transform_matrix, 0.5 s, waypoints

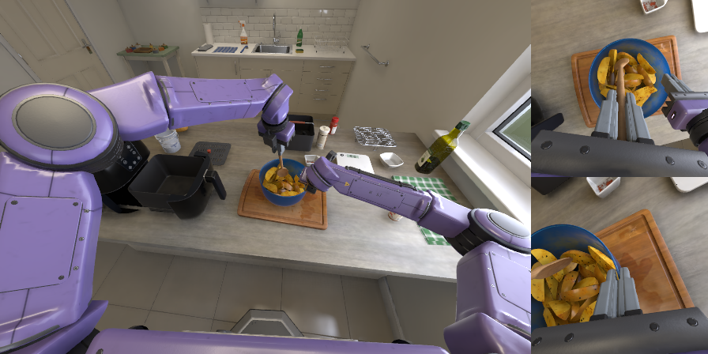R 573 -149 119, 54 -5 -84, -33 -93 -17, 5. L 590 -20 268, 30 -12 -95, -49 -87 -5, 12. Base. Head 2 48. Camera 128 3 641, 67 3 -74, 4 -100 0
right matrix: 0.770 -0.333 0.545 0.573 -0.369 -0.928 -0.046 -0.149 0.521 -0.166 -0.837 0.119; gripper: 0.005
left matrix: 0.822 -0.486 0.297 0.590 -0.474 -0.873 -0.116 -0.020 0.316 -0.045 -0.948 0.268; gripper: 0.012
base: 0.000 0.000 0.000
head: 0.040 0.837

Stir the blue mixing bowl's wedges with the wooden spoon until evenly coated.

right matrix: 0.769 -0.324 0.551 0.573 -0.367 -0.930 -0.034 -0.148 0.523 -0.176 -0.834 0.120; gripper: 0.003
left matrix: 0.859 -0.488 0.156 0.555 -0.491 -0.871 -0.023 -0.002 0.147 -0.057 -0.988 0.278; gripper: 0.000
base: 0.000 0.000 0.001
head: 0.041 0.836
